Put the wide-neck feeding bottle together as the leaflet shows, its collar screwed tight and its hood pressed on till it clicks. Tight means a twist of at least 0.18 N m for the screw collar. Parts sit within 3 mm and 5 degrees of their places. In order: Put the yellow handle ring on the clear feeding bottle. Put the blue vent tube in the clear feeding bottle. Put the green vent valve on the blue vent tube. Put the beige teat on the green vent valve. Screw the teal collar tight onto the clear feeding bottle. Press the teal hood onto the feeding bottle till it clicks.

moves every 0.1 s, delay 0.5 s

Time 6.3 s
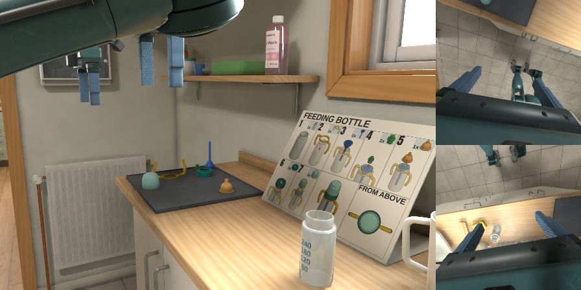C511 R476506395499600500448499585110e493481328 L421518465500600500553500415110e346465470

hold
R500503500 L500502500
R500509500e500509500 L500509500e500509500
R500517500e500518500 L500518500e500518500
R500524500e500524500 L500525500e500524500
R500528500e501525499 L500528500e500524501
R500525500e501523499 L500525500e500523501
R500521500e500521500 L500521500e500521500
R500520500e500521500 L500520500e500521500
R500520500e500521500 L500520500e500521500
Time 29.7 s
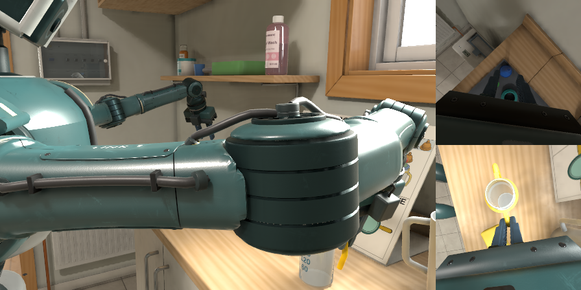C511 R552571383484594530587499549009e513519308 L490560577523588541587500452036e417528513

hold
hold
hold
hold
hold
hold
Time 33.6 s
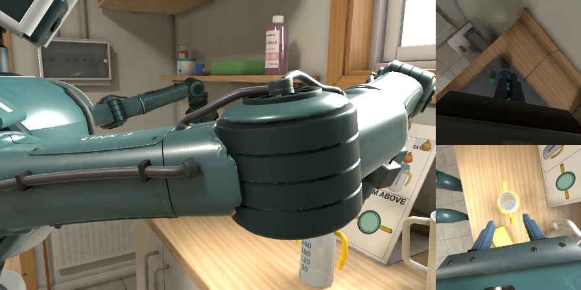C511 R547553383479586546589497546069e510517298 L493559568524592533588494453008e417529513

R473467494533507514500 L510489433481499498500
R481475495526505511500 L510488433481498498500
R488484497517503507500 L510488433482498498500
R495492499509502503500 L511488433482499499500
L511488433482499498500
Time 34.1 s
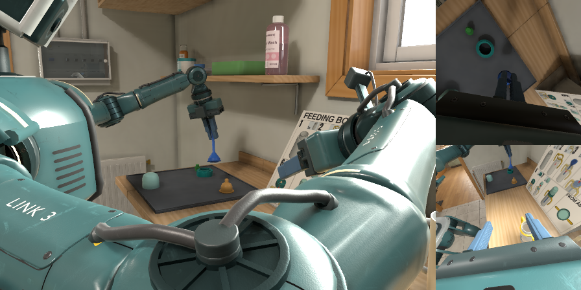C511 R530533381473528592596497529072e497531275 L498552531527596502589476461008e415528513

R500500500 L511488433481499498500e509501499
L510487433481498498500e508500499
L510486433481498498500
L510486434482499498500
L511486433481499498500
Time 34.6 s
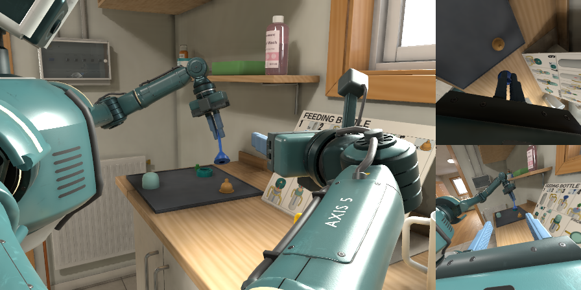C511 R524525379478500598598500522072e490538268 L504546496531591473589462474008e419529513

L511486434482498498500
L511485433482498498500
L511485434482498497500
L511485434481499497500
L510484435481499498500e525508491
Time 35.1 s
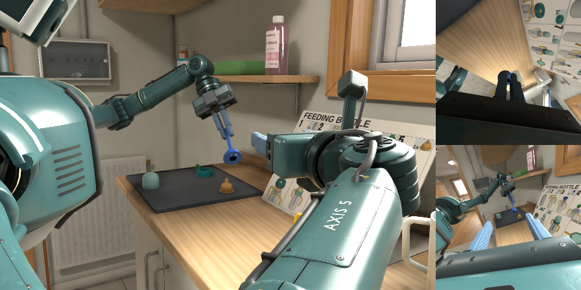C511 R524525379478500597597500522072e490538268 L509539462535577447588453490008e426531512

L510484438482498498500
L509486444484498498500
L507490457488499498500
L505493472492499499500
L503496487495499499500
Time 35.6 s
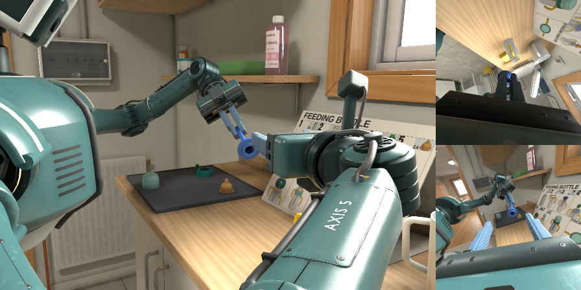C511 R524525379478500597597500522072e490538268 L514532432539559429586449506008e439535508

hold
hold
L500500500
hold
hold
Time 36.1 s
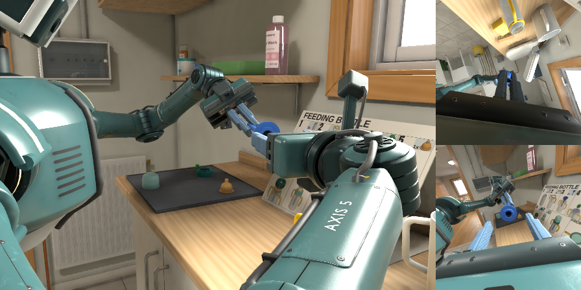C511 R524525379478500597597500522072e490538268 L518527410542542420585450519008e448538503

R499500504
R497500510
R496501517
R495501521
R496501521
R496500519
R497500513
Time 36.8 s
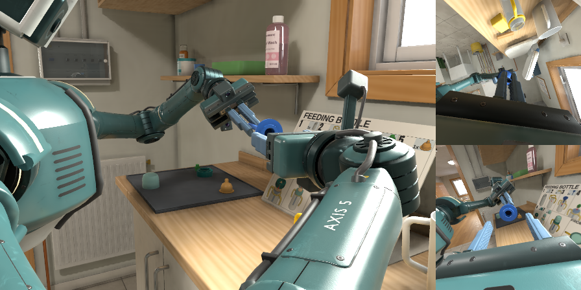C511 R524525380478500598598500522072e491538269 L518527409543540419584450520008e448538503

R498500508
hold
hold
hold
R500500500500501500470
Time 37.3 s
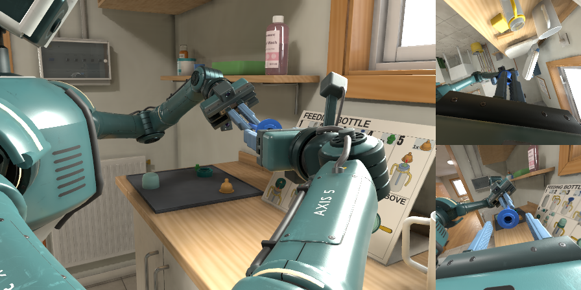C511 R522526390478500597597500522072e495539274 L518527409543540419584450520008e448538503

hold
R500500500
hold
hold
hold
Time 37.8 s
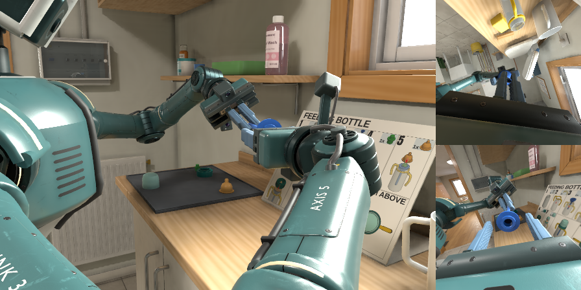C511 R521526392478500598598500522071e495539275 L518527409543540419584450520008e448538503

hold
R500500500500500500494
hold
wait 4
L500500500500500500528
hold
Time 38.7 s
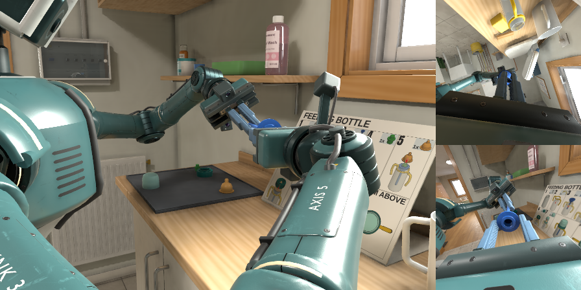C511 R521526392479500598598500521046e495539275 L518527409543540419584450520008e448538503

hold
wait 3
L498498504
L495495510
R501500497 L489492521501501500500
R502500491499499500500 L485491535503501501500
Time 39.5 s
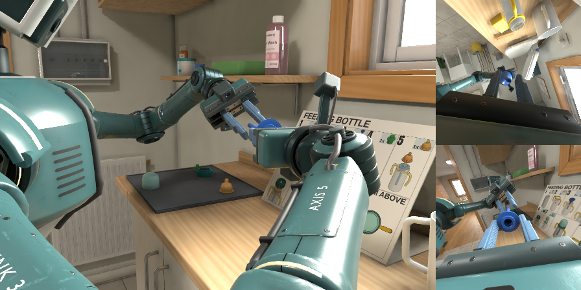C511 R522526392479500598598500521046e495539275 L518527409543540419584450520036e448538503

R505501490493499497500 L483498547506501502500
R509503495483497493500 L484511556511502503500
R514505501474496490500 L486521562514503503500
R516507505469495488500 L487524564515504504500
R518507506467496487500 L487525564515504504500
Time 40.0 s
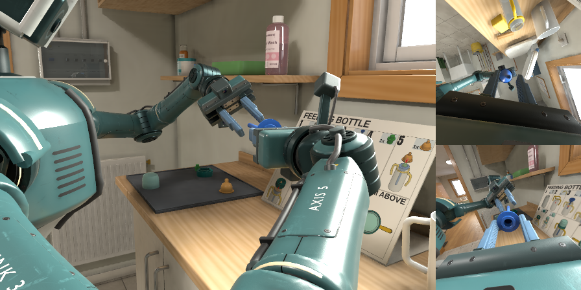C511 R522526391478500598598500522046e495539274 L515524415542541419584450519036e442537506

R518506506465496487500e519453537 L487525564515504504500
R519505506465496487500e517450545 L487525565516503504500
R519504505465495486500 L487524565516503504500
R519504504466495486500 L487525565516503504500
R519503504466495487500 L487525565516503504500
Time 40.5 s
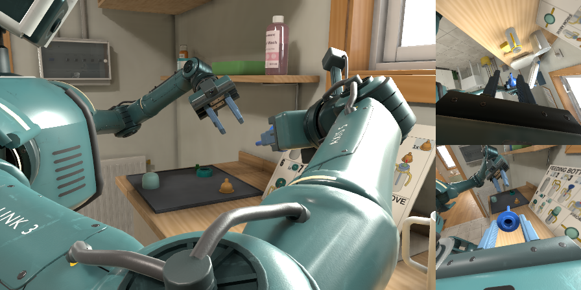C511 R529528390475545586595495531046e502522282 L506532449536561429588452503036e424534512

R518502504467495487500 L487524566516503505500
R517500503468495487500 L487524566516503505500
R514500502474496490500 L487523565516503504500e496495501
R510500502482497493500 L487523565516503504500
R506501501490498496500 L487523566516503504500
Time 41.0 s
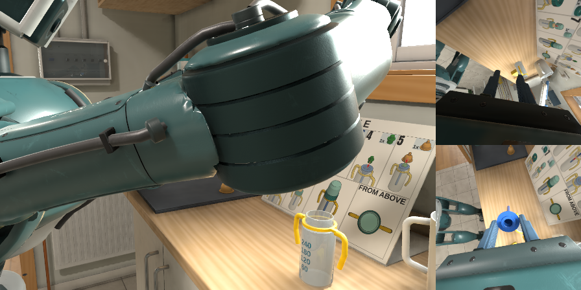C511 R537530392484587546591495541046e508500308 L500544478528578444590458488036e415531513

L487524566516503504500
L488523566516503504500
R500500501 L488522566516503504500
R500500501 L488522566516503504500
L487523566516503504500
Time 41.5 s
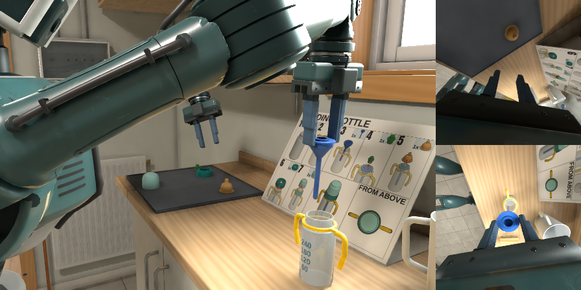C511 R545530394500600501587500549046e506491331 L492557516519593469592472471036e413530513

L488522565516503504500
L489520563515503503500
L491517553513503503500
L493513538510502502500
L496507522507501502500
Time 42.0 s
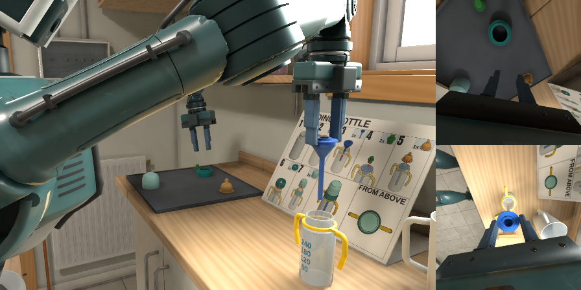C511 R545530394500600500587500549046e506491331 L485567546511599491591486461036e418531513

hold
hold
L501500501
hold
L501500500
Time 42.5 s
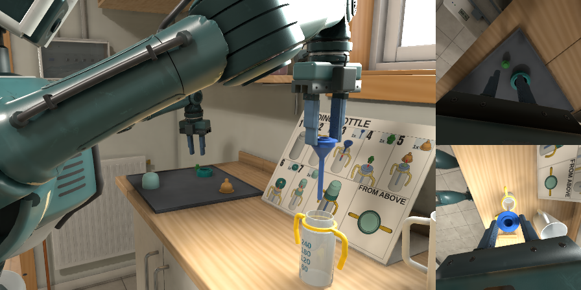C511 R545530394500600500587500549046e506491331 L480575572507599510589499455036e426532512

hold
hold
hold
R501508500
R502518499
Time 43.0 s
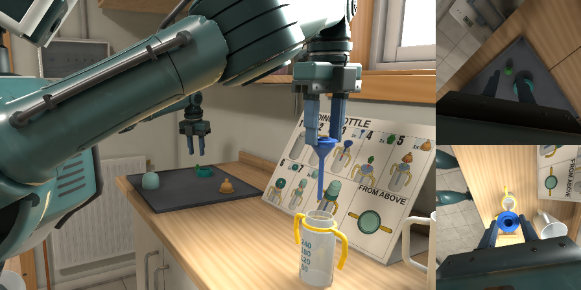C511 R545530394500600500587500549046e506491331 L480576573506599512589501455036e426532512

R502533499
R501543500
R500548500e508517492
R501545500e506516493
R500534500e505513496
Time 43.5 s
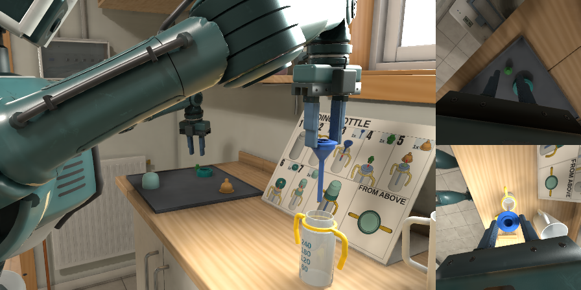C511 R545534394500600500587500549046e507493330 L480576573506599513589501455036e426532512

R500522500
R500510500
hold
hold
hold
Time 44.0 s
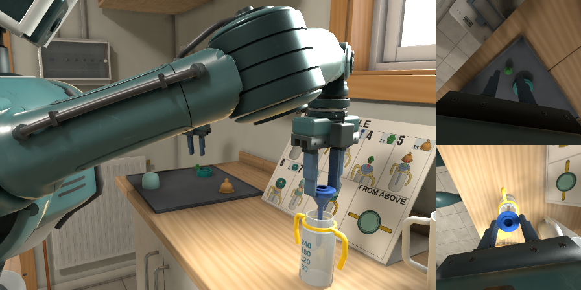C511 R545556394500600500587500549046e510501327 L480576573506599513589501455036e426532512

hold
R500501500
R500503500
R500505500501500500500
R500506500
R499506500
R499506500
R500505500
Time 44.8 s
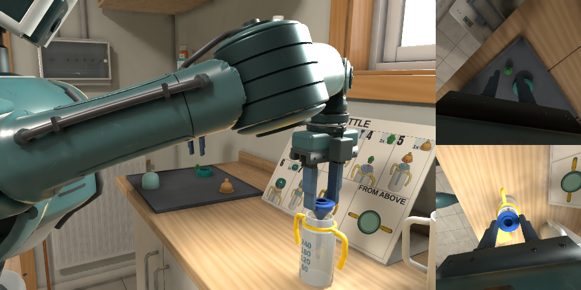C511 R545558394500600500587500549046e511502326 L480575573506599513589501455036e426532512

R501505500
R501506500
R500506500
R500506500
R500500500
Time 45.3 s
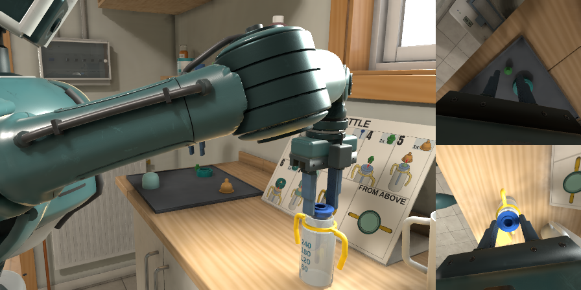C511 R545561394500600501587500549046e511504326 L480576573506599513589501455036e426532512

hold
hold
hold
hold
hold
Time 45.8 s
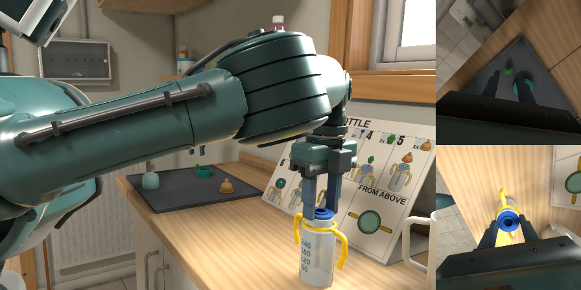C511 R545563394500600501587500549046e511505326 L480575573506599513589500455036e426532512

R500500500500500500517
hold
hold
hold
hold
hold
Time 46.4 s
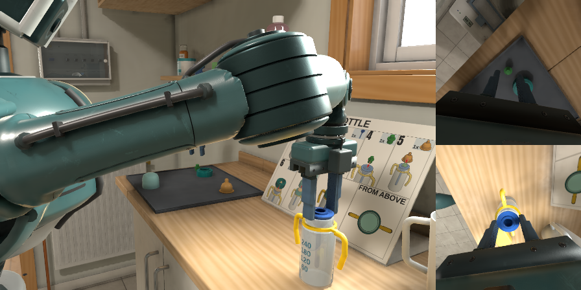C511 R545563394500600501587500549047e511504326 L480575573506599513589501455036e426532512

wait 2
R500493500500500501500
R501488499503500502518
R502492497512500507500
R503503493523499513500
R505511491531500517500
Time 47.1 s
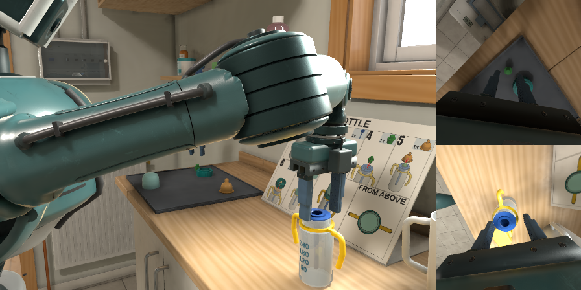C511 R545563394500600501587500549063e511504326 L480575573506599513589501455036e426532512

R506515490534500519500
R506515490535500520500
R507514489535499520500
R508512488535500520500
R508512487535500520500
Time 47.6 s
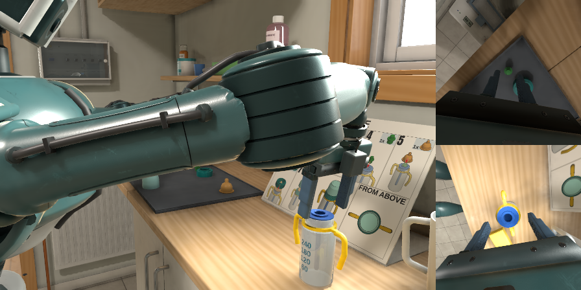C511 R547562391484594529587500549081e513512314 L480575573506599513589501455036e426532512

R508511486534500519500
R508509487531500517500
R506507489524500513500
R504505493516499509500
R501502497508499504500
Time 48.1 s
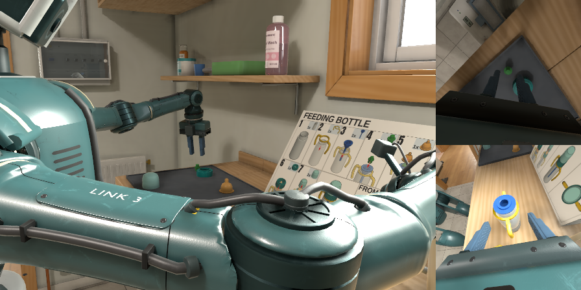C511 R550569385457549576587501549081e511538303 L480575573506599513589501455036e426532512

R500500500
hold
hold
hold
R498500504
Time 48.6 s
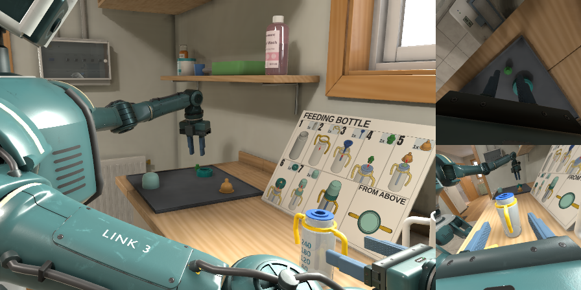C511 R553572380451508587587500550081e510550313 L480576573506599513589501455036e426532512

R495501508
R491502514
R488502519
R486502522
R487502522e497502495
R489502520
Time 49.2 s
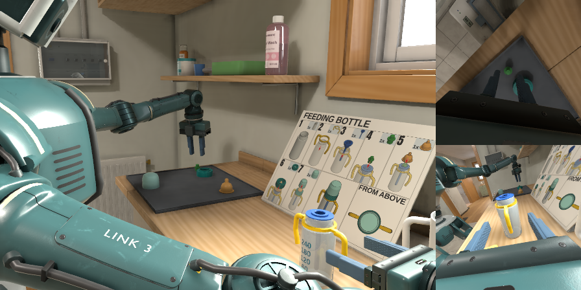C511 R552572381451509586587500550081e509551312 L480575573506599513589501455036e426532512

R490501518
R492502514
R495501509
hold
hold
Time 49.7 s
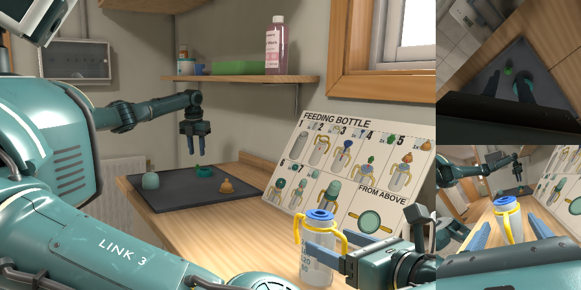C511 R546573391451509586587500550081e508553310 L480575573506599513589501455036e426532512

R500500500
R500500500499500500466
hold
hold
hold
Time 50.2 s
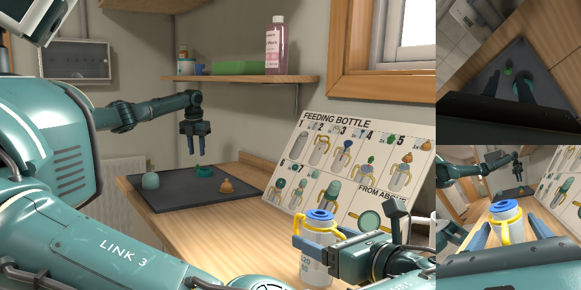C511 R543574397451509587587500550081e508554310 L480575573506599513589501455036e426532512

hold
hold
hold
hold
L500504499
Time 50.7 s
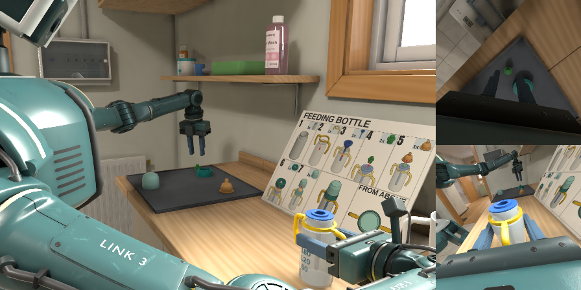C511 R543574397451509586587500550060e508554310 L480575573506599513589501455036e426532512

L500508499
L500514499
L500518500
L501519501
L501517502500500499500
L501513501
L501508501
hold
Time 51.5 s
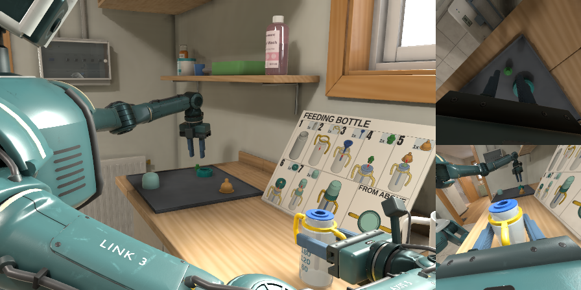C511 R543574397451509586587500550059e508554310 L480580573506599513589501455036e425534512

hold
hold
L499500500500500500472
hold
hold
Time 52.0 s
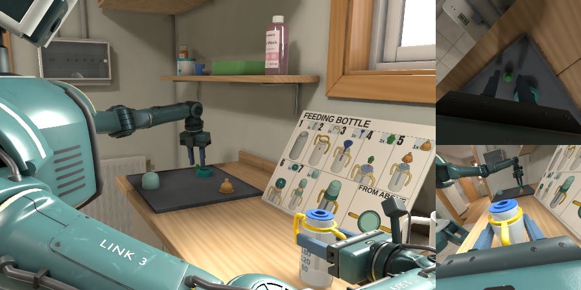C511 R543574397451509586587500550059e508554310 L480587573506599512589500455036e426536511

hold
hold
hold
hold
hold
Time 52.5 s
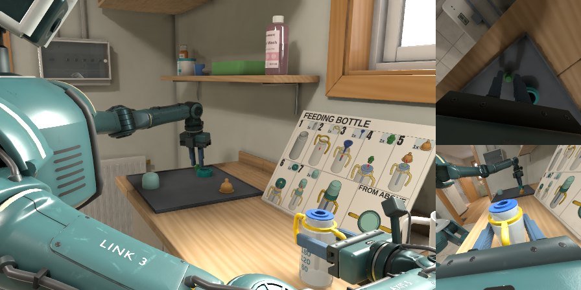C511 R543574397451509586587500550059e508554310 L480587573506599513589500455014e425536511

L500492499
L500482498
L500470493500501500500
L502464485500502500500
L508469469500506500500
L515479454500510500500
L520487443499512501500
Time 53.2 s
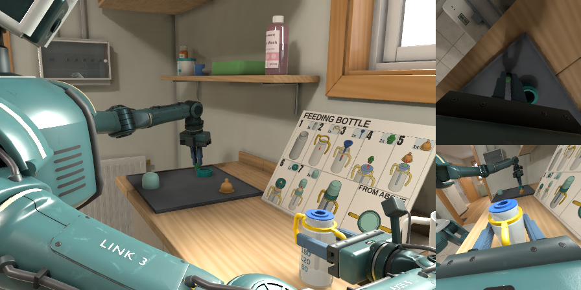C511 R543574397451509586587500550059e508554310 L480583573506599513589500455012e425535512

L522490439499512501500
L523492437499513500500e496499500
L522492438499513500500e503498500
L522492438499514500500
L523492437499514500500
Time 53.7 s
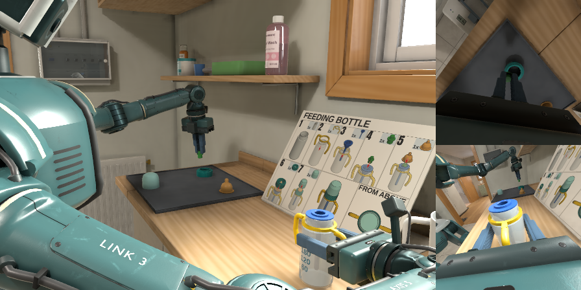C511 R543574397451509586587500550059e508554310 L486570555508599512583500445012e418532513

L523491437499513500500
L523491438499513500500
L523491438500513500500
L522492438500513500500e534503491
L522492438499513500500e534496490
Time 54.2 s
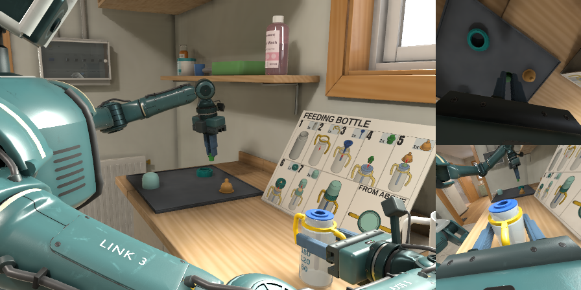C511 R543574397451509586587500550059e508554310 L498565523510599510568500426012e420533512

L522491438499513500500e536489488
L523491438500513500500e537481486
L522491438500514500500e536479484
L522491439499513500500e538481480
L522491438499513500500e539485474
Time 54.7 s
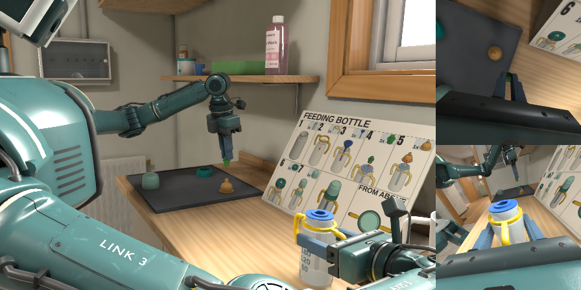C511 R543574397451509586587500550059e508554310 L509561491512599507549500413012e436534509

L522491438500513500500e540483470
L522491438500513500500e537483467
L522491438499513499500
L522491438499513499500
L523489438499514500500
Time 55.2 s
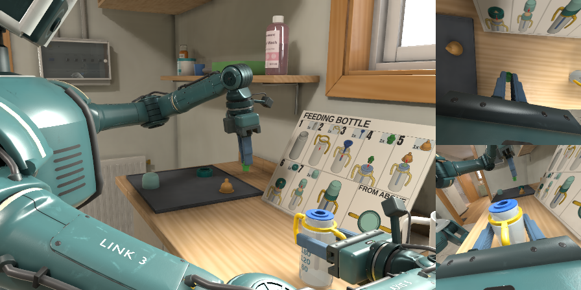C511 R543574397451509586587500550059e508554310 L521556459513599504527500404012e457525499

L522491439500513500500
L522492439500513499500
L522493440500513499500e522488446
L520496445500512499500e516491450
L518501453500510499500e511494455
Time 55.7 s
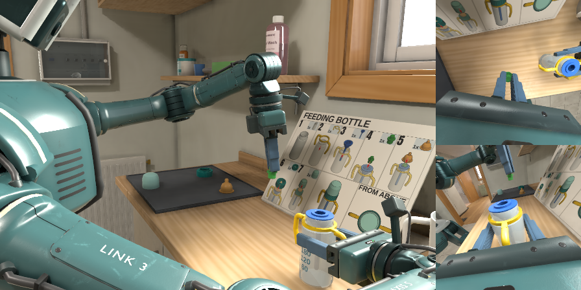C511 R543574397451509586587500550059e508554310 L533551426513599500504500400012e476519478

L512511471499506500500
L507515488
L503512499
L501504501500500499500
hold
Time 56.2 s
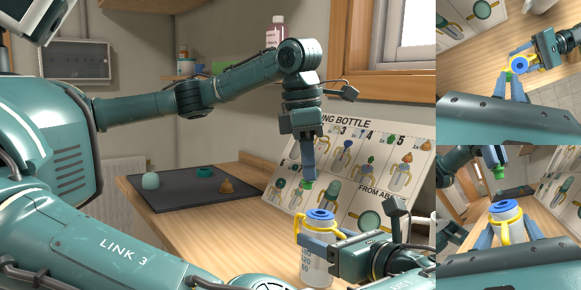C511 R543574396451509586587500550059e508553310 L544548397513599498482500402012e487514451

hold
hold
L501501500
L502503499501500500500
L502504499502500499500
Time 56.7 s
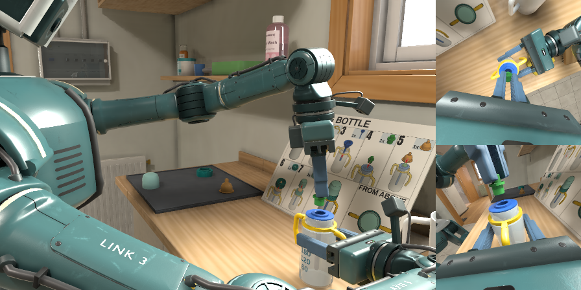C511 R543574397451509586587500550059e508553310 L546553394514599497480500402012e487516448

L501505499
L500505500
L500506500
L500506500
L500506500
L500505500
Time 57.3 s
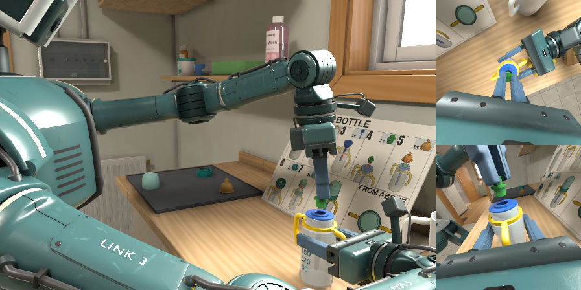C511 R543574396451509586587500550059e508553310 L546554394515599499480502402012e488516448

L500505500
L500507500
L500500500
hold
hold
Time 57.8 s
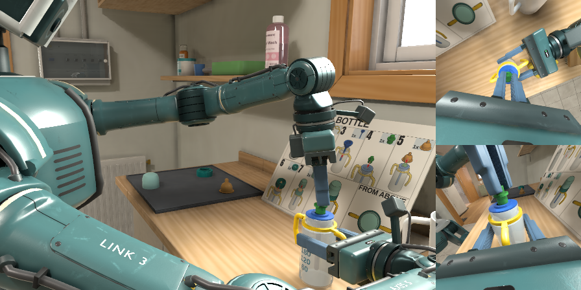C511 R543574397451509586587500550059e508553310 L546557394515599499480502402012e488518448

L500500500
hold
hold
hold
L500500500499500501500
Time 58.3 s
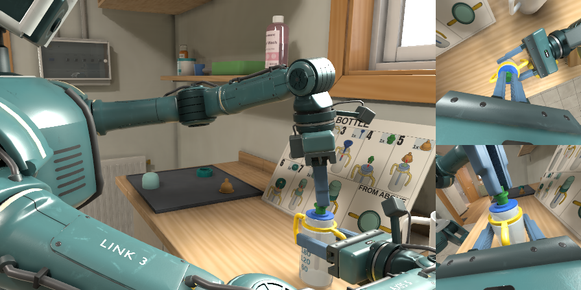C511 R543574397451509586587500550059e508554310 L546557394515599499480502402012e488518448

L500500500498500502500
L499501500
L499503500498500501500
L500504500
L501505501
L500505500
L500505500
L500505500
L500505501
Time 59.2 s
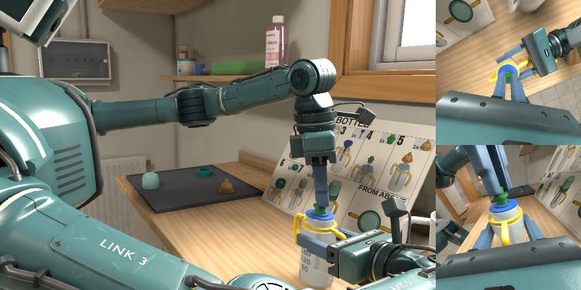C511 R543574396451509586587500550059e508553310 L546557394513599496480498402012e488519449

hold
hold
L500500500
hold
hold
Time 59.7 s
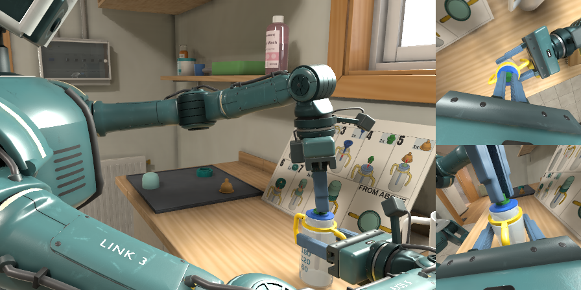C511 R543574397451510586587500550059e508553310 L546560394513599496480498402012e488520449

hold
L500500500500500500516
hold
hold
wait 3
L500494500
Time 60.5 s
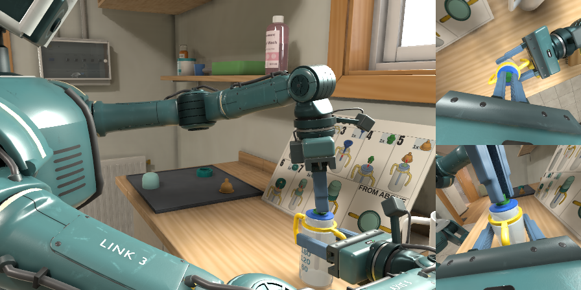C511 R543574397451509586587500550059e508553310 L546560394513599496480498402018e488520449

L499489502500500500532
L495486514500497500500
L491490530500494501500
L487498546500490501500
L483507555500488502500
L482511559500488502500e480509551
